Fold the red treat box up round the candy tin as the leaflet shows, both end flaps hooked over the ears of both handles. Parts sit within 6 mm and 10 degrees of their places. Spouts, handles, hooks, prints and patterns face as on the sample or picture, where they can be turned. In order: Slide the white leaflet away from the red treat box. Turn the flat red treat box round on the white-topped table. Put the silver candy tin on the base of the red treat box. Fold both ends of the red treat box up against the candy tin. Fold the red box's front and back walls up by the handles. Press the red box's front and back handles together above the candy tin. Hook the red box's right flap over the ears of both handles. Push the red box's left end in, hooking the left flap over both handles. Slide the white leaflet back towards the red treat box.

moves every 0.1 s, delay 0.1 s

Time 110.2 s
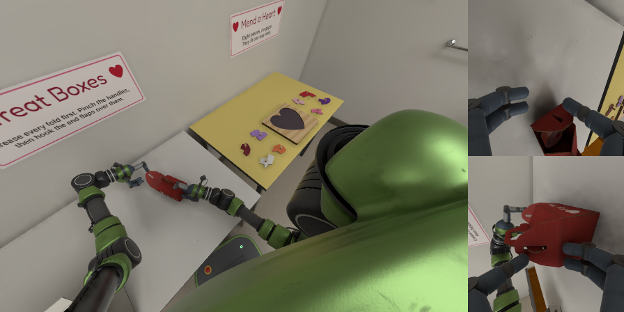C555 R437674318409537520536593492046t500468629i512531631m488531631e561652254 L388681342538585537560447560046t500532630i512469631m488469631e415639248

L524492490510511489500
L524490491509512489500
L524489491508513490500
L524488492507514490500
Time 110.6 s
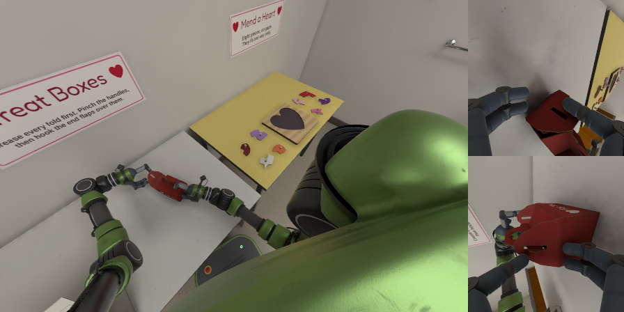C555 R436674318409537520536593492046t500468629i512531631m488531631e561652255 L395679339550577540560436548046t500532630i512469631m488469631e416641246

L524490492506513492500
L524492492504512493500
L523494492503509494500
L522496492502508495500
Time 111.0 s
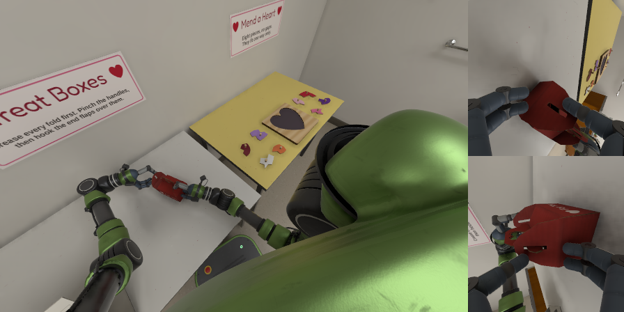C555 R437674318409537520536593492046t500468629i512531631m488531631e561652254 L403675336563568537559427534046t500532630i512469631m488469631e416640247

L519497493502505496500
L516498494502504497500
L513499495
L510500496501502498500
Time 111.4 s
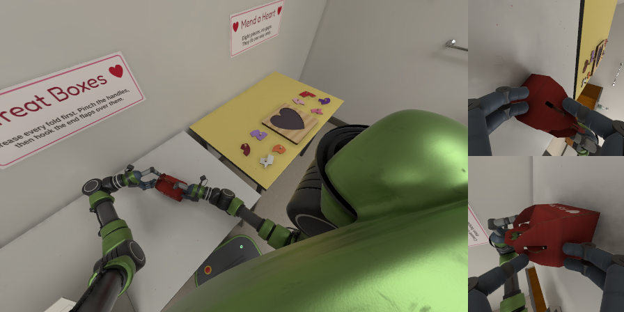C555 R436674318409537520536593492046t500468629i512531631m488531631e561652254 L409675335568565534558424529046t500532630i512469631m488469630e418641246

L508500496501501498500
L506500497
L505500497m500501501
L505500498500500499500
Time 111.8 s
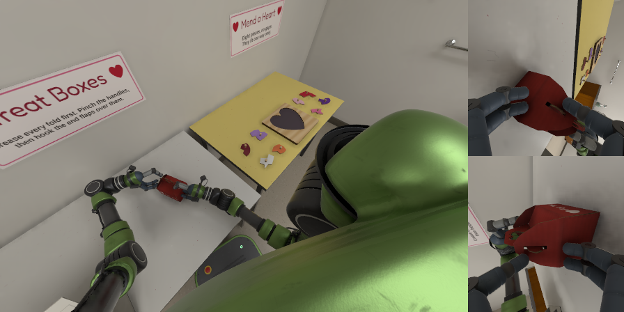C555 R437674318409537520536593492046t500468629i512531631m488531631e561652254 L411674334570563534557422527046t500532630i512469631m488468630e419642245

hold
hold
hold
R504497498 L495497503500499499500
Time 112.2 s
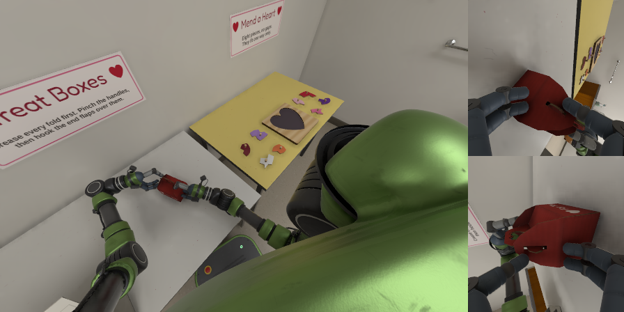C555 R437674318409537520536593492046t500468629i512531631m488531631e561652254 L412674333570562534556422527046t500532630i512469631m488469631e419642245

R509495496500499500500t500500501 L488492507500498499500
R515492493500498497500 L478486512499497501500
R519491492499498493500 L471481516498496504500
R522489491498499489500 L467478518497495507500
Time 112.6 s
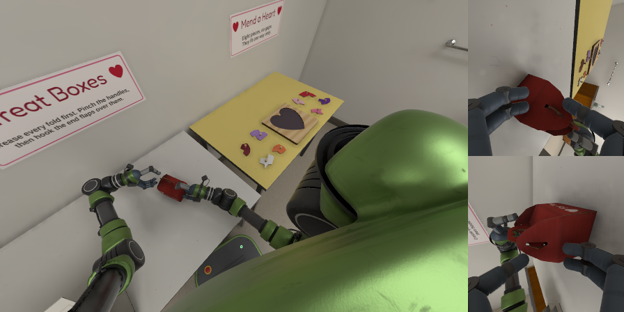C555 R439673317409538519537593492046t500468630i512531631m488531631e562651253 L409673335570562535555422528046t500532630i512469631m488469631e417641247

R523489492497500486500t500500499 L465476520496495508500
R523488493497500485500 L465476520496495508500
R523488493497500486500 L466476519496495508500
R520490494497501487500 L470479517496495507500
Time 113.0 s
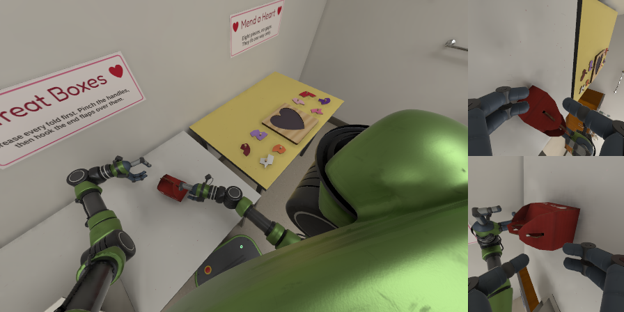C555 R447670315416552517551585490046t500468629i512531631m488531631e567649248 L396665342563569536560428535046t500532630i512469631m488469631e411635252

R517493495498501490500 L476483514497496506500
R511495497499501493500 L485489509
L493494504
hold
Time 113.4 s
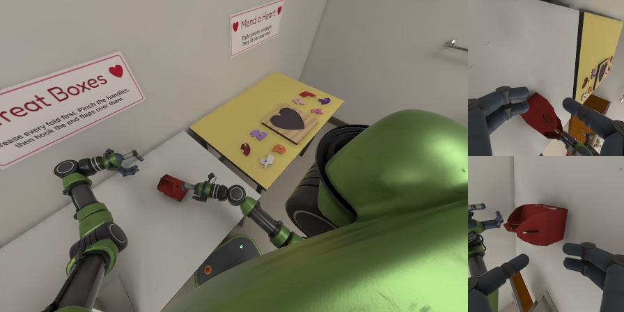C555 R452667313422561517560579488046t500468629i512531631m488531631e570648244 L389660347557574536563433540046t500532630i512469631m488469631e406629257

R501500499
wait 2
R501499499 L501498499
R501495499e499496500 L501495499e500495501
R501490499e499490501 L501489499e500489501
